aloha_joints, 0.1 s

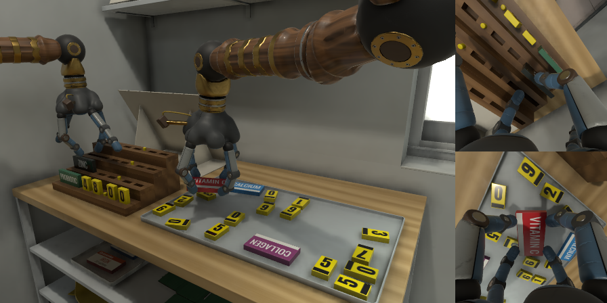R joints 46 48 -99 96 47 -78 81, 637 -102 90, 10 12 -99, 89 -46 3, 75, tips 0 -47 178, 48 0 178, 0 47 178, -47 -1 178. L joints 53 50 -84 83 52 -89 13, 702 315 123, -1 -4 -100, -97 25 0, 37, tips 0 22 179, 146 0 158, -1 -34 182, -146 0 157. Torso joints 541. Base. Camera -33 -386 377, 91 32 -28, 32 -95 -2
[0.926, 0.871, -1.467, 1.454, 0.902, -1.559, 0.233, 0.19, 0.000, 0.022, 0.179, 0.146, 0.000, 0.158, -0.001, -0.034, 0.182, -0.146, 0.000, 0.157, 0.810, 0.846, -1.725, 1.678, 0.822, -1.370, 1.418, 0.38, 0.000, -0.047, 0.178, 0.048, 0.000, 0.178, 0.000, 0.047, 0.178, -0.047, -0.001, 0.178, 0.541, 0.000, 0.000, 0.000]

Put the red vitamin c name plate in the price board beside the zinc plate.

[0.828, 0.871, -1.367, 1.395, 1.050, -1.625, 0.286, 0.12, 0.000, 0.020, 0.179, 0.146, 0.000, 0.157, 0.000, -0.023, 0.179, -0.145, 0.000, 0.157, 0.916, 0.880, -1.796, 1.748, 0.843, -1.226, 1.161, 0.31, 0.000, -0.043, 0.177, 0.041, -0.003, 0.176, -0.002, 0.042, 0.176, -0.041, 0.002, 0.176, 0.540, 0.000, 0.000, 0.000]
